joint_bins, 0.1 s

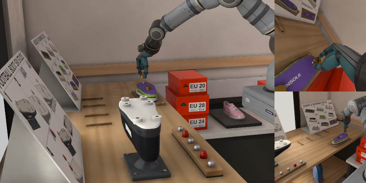R joints 10 41 -30 86 -10 29 49, 500 -339 86, -1 0 -100, 34 -94 0, 10, tips 13 23 104, 14 54 105, 6 38 53. Torso joints 506. Base. Camera 783 1210 396, -16 -96 -23, -98 17 -3

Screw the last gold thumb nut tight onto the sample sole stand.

128 128 128 128 128 128 128 0 128 128 128 128 128 128 128 128 128 128 128 128 128
